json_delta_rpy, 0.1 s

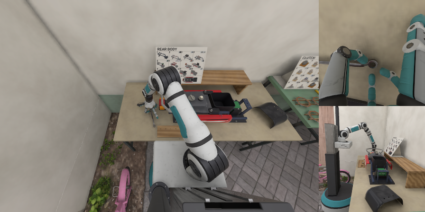R 544 272 16, -5 -3 -100, 79 -61 -2, 40, tips 0 -28 133, 112 -36 130, 16 23 133, -16 23 132, -113 -37 129. Base. Head 0 57. Camera 13 189 906, 54 0 -84, 0 -100 0

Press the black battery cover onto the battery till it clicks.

{"arm": {"position": {"x": -0.3, "y": 0.0, "z": 4.1}, "grip": 0.26}}
